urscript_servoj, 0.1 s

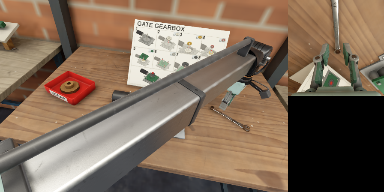R joints 9 88 240 240 0 -88 87, 979 -148 58, 0 0 -100, -100 10 0, 32. Torso joints 682. Base. Camera 384 -172 512, 59 44 -68, 64 -76 6
servoj([0.1582, 1.5423, 0.240, 0.240, -0.0008, -1.5407, 1.5115])
rq_move(171)
set_torso([0.682])
set_base([0.000, 0.000, 0.0000])

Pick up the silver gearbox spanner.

servoj([0.1607, 1.5382, 0.240, 0.240, 0.0002, -1.5381, 1.5057])
set_base([0.000, 0.000, -0.0001])
